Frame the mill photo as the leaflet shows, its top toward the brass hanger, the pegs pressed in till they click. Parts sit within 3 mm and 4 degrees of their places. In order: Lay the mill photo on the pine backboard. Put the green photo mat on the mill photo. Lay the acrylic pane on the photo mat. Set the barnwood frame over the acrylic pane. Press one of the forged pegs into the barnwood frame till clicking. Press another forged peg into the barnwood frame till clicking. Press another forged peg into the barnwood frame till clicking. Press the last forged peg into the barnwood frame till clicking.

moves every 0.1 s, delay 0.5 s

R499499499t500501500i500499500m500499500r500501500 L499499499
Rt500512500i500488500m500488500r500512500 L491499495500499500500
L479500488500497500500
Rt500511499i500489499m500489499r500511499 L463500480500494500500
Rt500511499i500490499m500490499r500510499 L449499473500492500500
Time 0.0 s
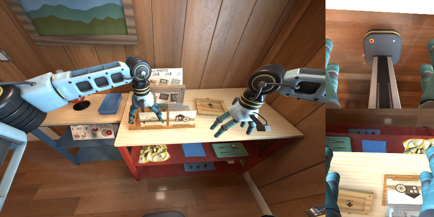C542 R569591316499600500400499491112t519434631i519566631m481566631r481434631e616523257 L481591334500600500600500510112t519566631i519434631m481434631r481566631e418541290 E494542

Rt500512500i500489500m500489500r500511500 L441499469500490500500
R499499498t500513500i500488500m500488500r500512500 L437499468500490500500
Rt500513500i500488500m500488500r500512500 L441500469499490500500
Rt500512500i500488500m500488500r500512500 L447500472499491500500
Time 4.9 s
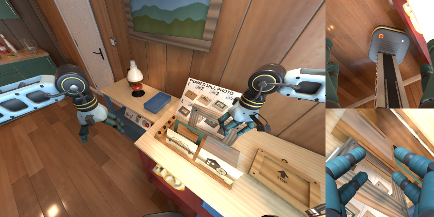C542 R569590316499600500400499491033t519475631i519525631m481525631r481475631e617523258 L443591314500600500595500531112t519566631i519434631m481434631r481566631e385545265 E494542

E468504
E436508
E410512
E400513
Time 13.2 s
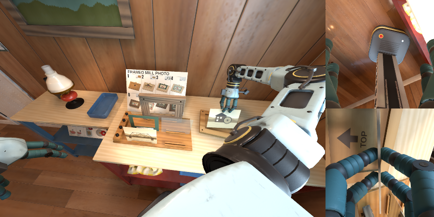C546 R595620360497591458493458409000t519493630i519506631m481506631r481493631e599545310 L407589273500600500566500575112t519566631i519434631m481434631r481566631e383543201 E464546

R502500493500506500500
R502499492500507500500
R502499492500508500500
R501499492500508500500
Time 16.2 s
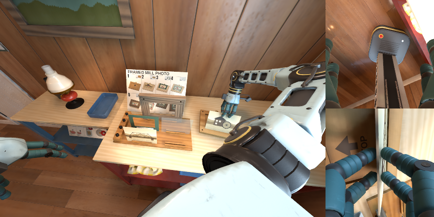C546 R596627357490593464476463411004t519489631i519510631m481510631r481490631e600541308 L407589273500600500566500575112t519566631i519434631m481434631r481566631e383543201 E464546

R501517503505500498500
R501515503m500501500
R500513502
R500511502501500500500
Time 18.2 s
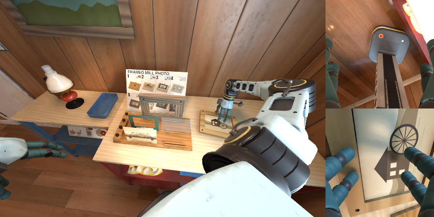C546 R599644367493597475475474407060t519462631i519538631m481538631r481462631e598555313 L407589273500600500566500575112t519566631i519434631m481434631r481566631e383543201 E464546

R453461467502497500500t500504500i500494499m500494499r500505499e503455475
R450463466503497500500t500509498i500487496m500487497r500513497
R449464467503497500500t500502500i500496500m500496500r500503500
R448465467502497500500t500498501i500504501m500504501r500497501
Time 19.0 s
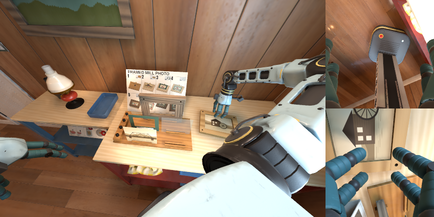C546 R582624356496598480478480405028t519477630i519521630m481521630r481478630e600531303 L407589273500600500566500575112t519566631i519434631m481434631r481566631e383543201 E464546

R438479477503497501500
R435486482503497501500
R433493488503497501500
R432500494502497501500
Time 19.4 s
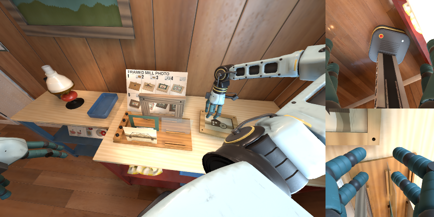C546 R563612346497599484481483403032t519476631i519524631m481524631r481476631e599521297 L407589273500600500566500575112t519566631i519434631m481434631r481566631e383543201 E464546

R432505500502498501500e467518550
R432507505e450499545
R431508508502499502500e436486539
R429508510
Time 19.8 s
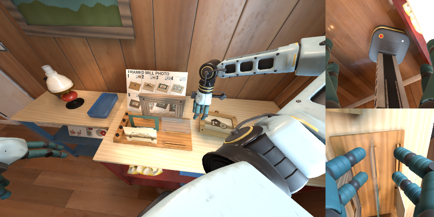C546 R542605338499599487485487402033t519475631i519525631m481525631r481475631e596520299 L407589273500600500566500575112t519566631i519434631m481434631r481566631e383543201 E464546

R429508512501498502500
R431508515e435505525
R433507517e439513521
R439507518e446518517
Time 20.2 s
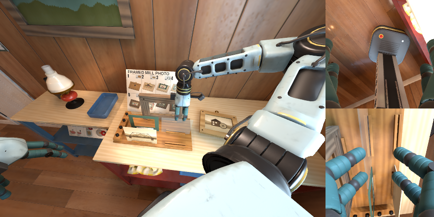C547 R520605338501599489487490401033t519475631i519525631m481525631r481475631e585524315 L407589273500600500566500575112t519566631i519434631m481434631r481566631e383543201 E464546

R448507517e454521514
R461509513e466520510
R475511508
R487509504
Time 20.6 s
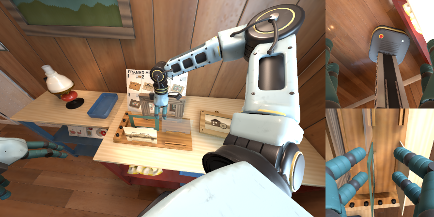C546 R497608343501600491489491401033t519475631i519525631m481525631r481475631e561520326 L408589273500600500566500575112t519566631i519434631m481434631r481566631e383543201 E464546

hold
hold
R501500500
hold
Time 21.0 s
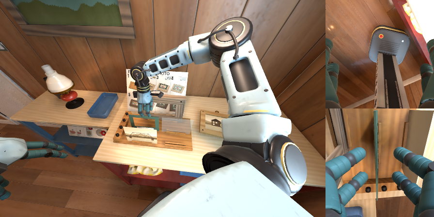C547 R478611348501600490489490401033t519475631i519525631m481525631r481475631e544526330 L408589273500600500566500575112t519566631i519434631m481434631r481566631e383543201 E464546

hold
hold
hold
R502500500
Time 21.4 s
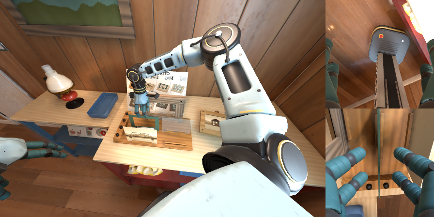C546 R474613350500600491489491401033t519475631i519525631m481525631r481475631e541528331 L408589273500600500566500575112t519566631i519434631m481434631r481566631e383543201 E464546

hold
hold
R501499500
hold
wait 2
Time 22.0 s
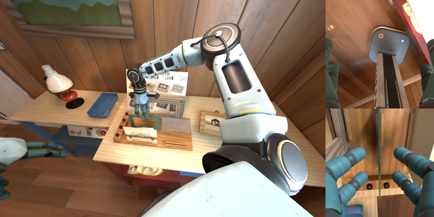C546 R474613350500600491489491401033t519475631i519525631m481525631r481475631e541528331 L408589273500600500566500575112t519566631i519434631m481434631r481566631e383543201 E464546

R501507498500500501500t500505500i500495500m500495500r500504500
R502514497
R502518496t500505500i500495500m500495500r500504500
R502517497t500505500i500495500m500495500r500504500
R501515497t500505500i500495500m500495500r500504500
R501512498t500505500i500495500m500495500r500504500
R501508498t500505500i500495500m500495500r500504500
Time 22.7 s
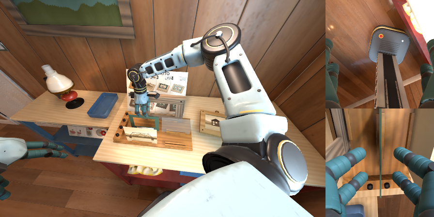C546 R474614350499600491489491401031t519476631i519524631m481524631r481476631e541528331 L408589273500600500566500575112t519566631i519434631m481434631r481566631e383543201 E464546

Rt500505500i500495500m500495500r500504500
Rt500505500i500495500m500495500r500504500
Rt500505500i500495500m500495500r500504500
Rt500505500i500495500m500495500r500504500
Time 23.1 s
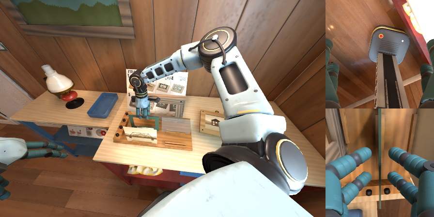C546 R475620349499600491489491401018t519483631i519518631m481518631r481481631e540530332 L408589273500600500566500575112t519566631i519434631m481434631r481566631e383543201 E464546

Rt500505500i500495500m500495500r500504500
Rt500500499i500499500m500497500r500504500
Rt500500499m500500499r500504500
Ri500500499r500504500
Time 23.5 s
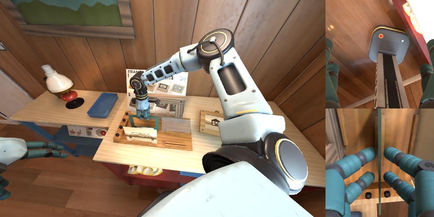C546 R475622349499600491489491401006t519489631i519512631m481512631r481485631e540531332 L408589273500600500566500575112t519566631i519434631m481434631r481566631e383543201 E464546

R501498500r500504500
R501488500t500504498i500492497m500492497r500505498
R502475500t500509496i500484493m500484494r500512494e507493498
R506463495t500512494i500479490m500479490r500518490e514487496
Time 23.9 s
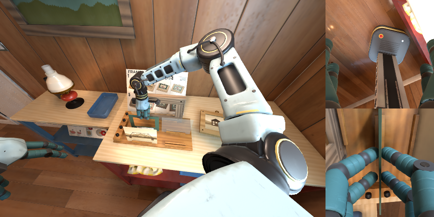C546 R475622349499600491489491401000t519492632i519509632m481509632r481490631e540531332 L408589273500600500566500575112t519566631i519434631m481434631r481566631e383543201 E464546

R513457489i500482491m500481491e522483494
R524456482499500500500m500482491r500518490
R536457478498500500500
R546459481496500500500
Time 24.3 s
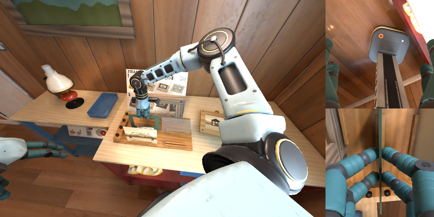C547 R475620349499600491489491401000t519493630i519508631m481508631r481493631e540531332 L408589273500600500566500575112t519566631i519434631m481434631r481566631e383543201 E464546

R552461488495499500500
R556463497494499500500
R558465504493499500500e552514486
R558467510492499499500e546520488
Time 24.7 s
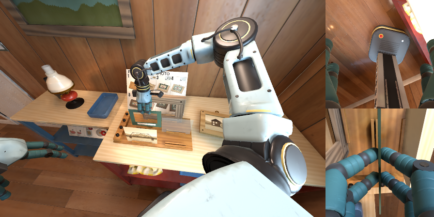C546 R480606345498600491489491401000t519493630i519507631m481507631r481493631e548525330 L408589273500600500566500575112t519566631i519434631m481434631r481566631e383543201 E464546

R558468514492499499500
R558470518492499499500
R559472520491499499500
R560476521491499500500
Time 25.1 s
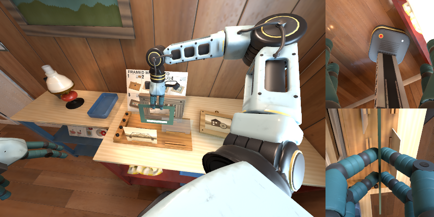C546 R497592342497599486490486402000t519493630i519507631m481507631r481493631e567523325 L408589273500600500566500575112t519566631i519434631m481434631r481566631e383543201 E464546

R561480520492499500500
R563488519493499499500
R565495517493499499500
R565505515493499499500e513511491
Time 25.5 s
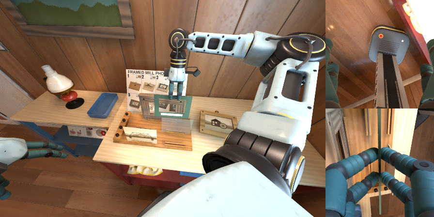C546 R517582347496597477491477403000t519493630i519507631m481507631r481493631e583530321 L408589273500600500566500575112t519566631i519434631m481434631r481566631e383543201 E464546

R565513512494499499500e513502487
R563521509495499499500e512498487
R561527507496499499500e511494485
R558534504e507484487
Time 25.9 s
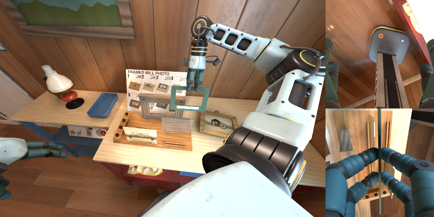C546 R538575354496595468492467406000t519493630i519507631m481507631r481493631e590537317 L408589273500600500566500575112t519566631i519434631m481434631r481566631e383543201 E464546

R556539501498499499500e504478486
R554542499e503486491
R552544498e503496495
R549547497500500498500e503504498
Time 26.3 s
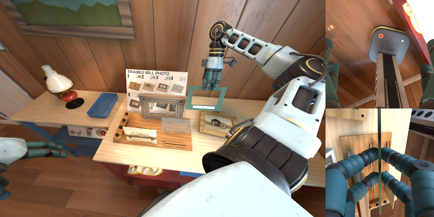C546 R559580359495592461493460408000t519493630i519507631m481507631r481493631e595541313 L407589273500600500566500575112t519566631i519434631m481434631r481566631e383543201 E464546

R545549496
R538548496
R529544496
R518536496
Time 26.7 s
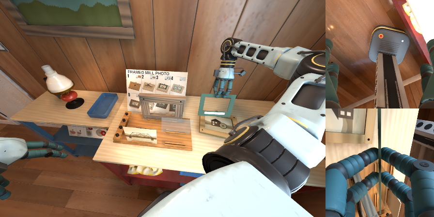C546 R577594360495591458494458410000t519493630i519507631m481507631r481493631e597536309 L407589273500600500566500575112t519566631i519434631m481434631r481566631e383543201 E464546

R510527497
R504516498
Rm500481490
hold
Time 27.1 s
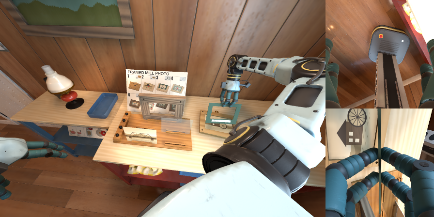C546 R592611360496590457493457410000t519493630i519507631m481507631r481493631e598539309 L407589273500600500566500575112t519566631i519434631m481434631r481566631e383543201 E464546

hold
hold
hold
hold
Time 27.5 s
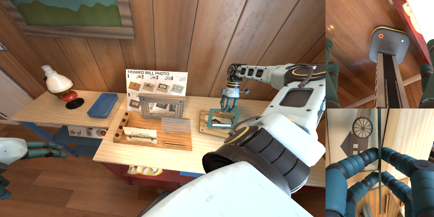C546 R595620359496591458493458410000t519493630i519507631m481507631r481493631e598543310 L407589273500600500566500575112t519566631i519434631m481434631r481566631e383543201 E464546

R499499498
R498499497
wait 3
R500503500499500502500
R500507501
R500510500499501502500
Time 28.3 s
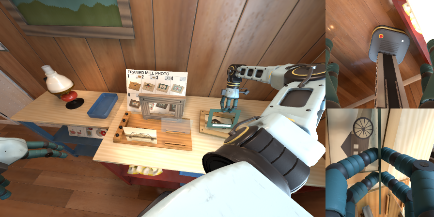C546 R595620359497591458493458410000t519493630i519507631m481507631r481493631e598543310 L407589273500600500566500575112t519566631i519434631m481434631r481566631e383543201 E464546

R500510499500502501500
R501506495500504501500
R501502493500506500500
R502499492500507500500
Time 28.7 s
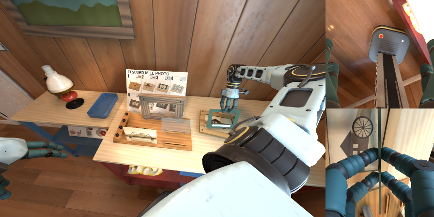C546 R595621359496590457494457410000t519493630i519507631m481507631r481493631e598543311 L407589273500600500566500575112t519566631i519434631m481434631r481566631e383543201 E464546

R502499491500508500500
R502499491500508500500
R502499491500508500500
R502499492500507500500
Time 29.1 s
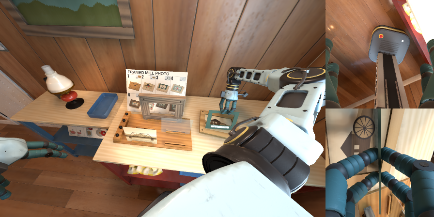C547 R595624359493590457491456410000t519493630i519507631m481507631r481493631e598546311 L407589273500600500566500575112t519566631i519434631m481434631r481566631e383543201 E464546

R501499493500506500500
R501499495500504500500
hold
hold
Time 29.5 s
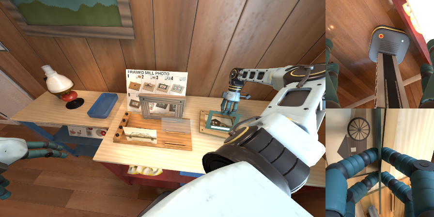C546 R596624357489590458483456412000t519493630i519507631m481507631r481493631e599543310 L407589273500600500566500575112t519566631i519434631m481434631r481566631e383543201 E464546

hold
R499500498501500499500t500508497i500487494m500485492r500513493
R499501498502500498500t500503499i500496498m500495498r500505498
R499503499504500497500t500499500i500501500m500501500r500499500
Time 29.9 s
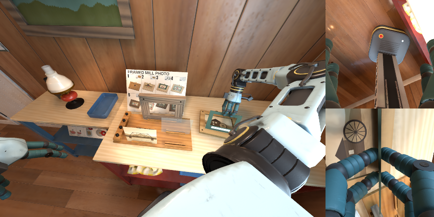C546 R596624355486590458477456413000t519493630i519507631m481507631r481493631e599541309 L407589273500600500566500575112t519566631i519434631m481434631r481566631e383543201 E464546

R500504501504500497500t500497500i500503500m500503500r500497500
R501508505505500498500t500495500i500505500m500505500r500495500
R502511508505500498500t500482500i500518500m500518500r500482500
R503514510506500498500t500472500i500527500m500528500r500473500
R503516510506500498500i500524500m500524500r500476500
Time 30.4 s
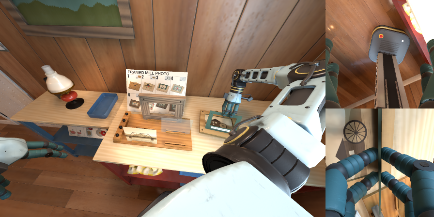C546 R596625355487591460476458413000t519493631i519508631m481507631r481492631e599540309 L407589273500600500566500575112t519566631i519434631m481434631r481566631e383543201 E464546

R503517508505500499500
R503517507505500499500t500496500
R502518505505500498500r500498500
R501518504506500498500i500501500
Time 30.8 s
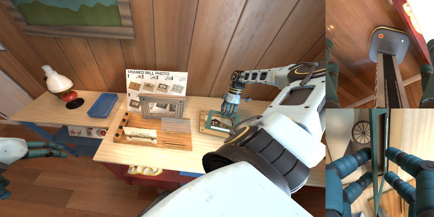C546 R597628357490593465475463410022t519480631i519519631m481518631r481481631e599540309 L407589273500600500566500575112t519566631i519434631m481434631r481566631e383543201 E464546

R501517503
R501515502504500499500
R501512502
R500511502
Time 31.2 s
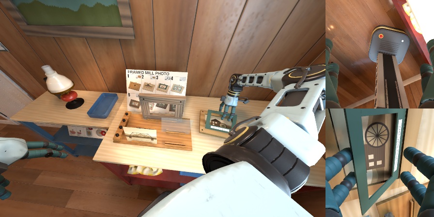C546 R598634361491595470475469408059t519462631i519537631m481537631r481462631e599544310 L407589273500600500566500575112t519566631i519434631m481434631r481566631e383543201 E464546

R500510501
R500509502
R501507503
R502504504
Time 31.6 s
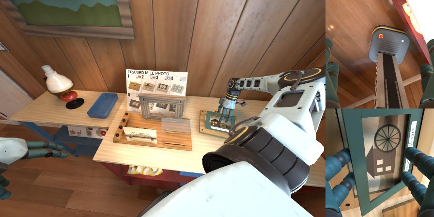C546 R598640362493596475474474407060t519462631i519538631m481538631r481462631e599546311 L407589273500600500566500575112t519566631i519434631m481434631r481566631e383543201 E464546

R502501504
R502500505
R502499505
R501499505
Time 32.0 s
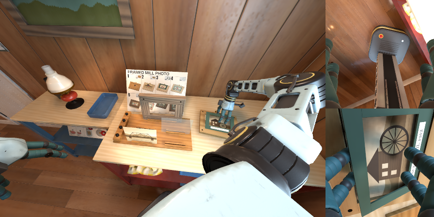C546 R598644364493597475474474407060t519462631i519538631m481538631r481462631e599550311 L407589273500600500566500575112t519566631i519434631m481434631r481566631e383543201 E464546

hold
hold
hold
hold
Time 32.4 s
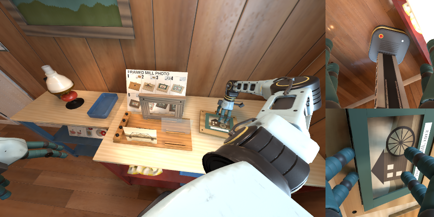C546 R599645366493597475474474407060t519462631i519538631m481538631r481462631e598553312 L407589273500600500566500575112t519566631i519434631m481434631r481566631e383543201 E464546

R498486497t500512500i500488500m500488500r500512500
R493472494
R481462485t500507500i500493500m500493500r500507500
R468460475t500504500i500493499m500493499r500507499
R458462467i500497500m500497500r500503500
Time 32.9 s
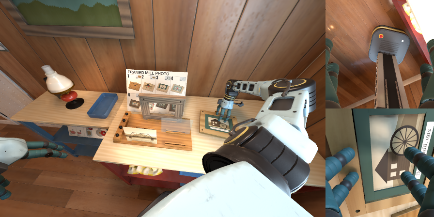C546 R599645367493597475474474407060t519462631i519538631m481538631r481462631e598555313 L407589273500600500566500575112t519566631i519434631m481434631r481566631e383543201 E464546

R453464463t500505499i500492498m500492498r500508498
R450466462t500501500i500499500m500499500r500501500
R448467462m500501500
R448468463500500501500e497471480
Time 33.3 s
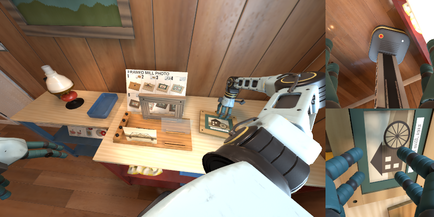C547 R597638365493597476474475407040t519472631i519528631m481528631r481471632e598547311 L407589273500600500566500575112t519566631i519434631m481434631r481566631e382543201 E464546

R447468463500499501500
R445470464
R443472466500499501500
R440477472501498500500
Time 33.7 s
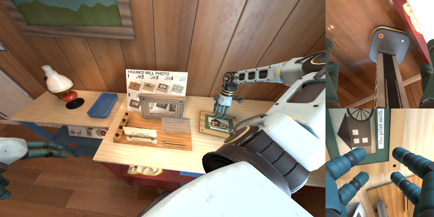C546 R582625355494597477474476407031t519476631i519523630m481523630r481477630e598530305 L407589273500600500566500575112t519566631i519434631m481434631r481566631e383543201 E464546

R437482479503496500500
R435490493505494500500
R436497507507493500500
R442505519508492500500e478519544
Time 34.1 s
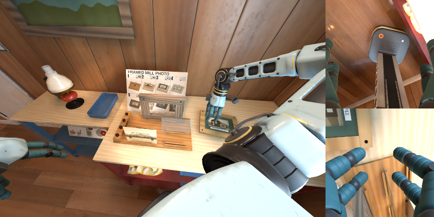C546 R564614342494597477475476406033t519475631i519524631m481525631r481475631e597520298 L407589273500600500566500575112t519566631i519434631m481434631r481566631e383543201 E464546

R452510524508492500500
R465515521507494500500
R477515514505496501500
R488511507
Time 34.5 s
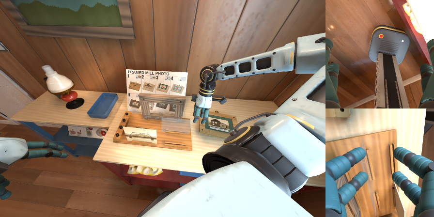C546 R543608335496598480479480404033t519475631i519524631m481525631r481475631e594517300 L407589273500600500566500575112t519566631i519434631m481434631r481566631e383543201 E464546

hold
hold
hold
hold
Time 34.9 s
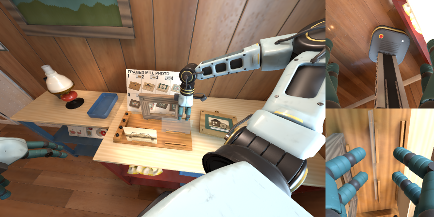C547 R526611342500599488487488401033t519475631i519524631m481525631r481475631e585522314 L408589273500600500566500575112t519566631i519434631m481434631r481566631e383543201 E464546

hold
hold
R501500499
hold
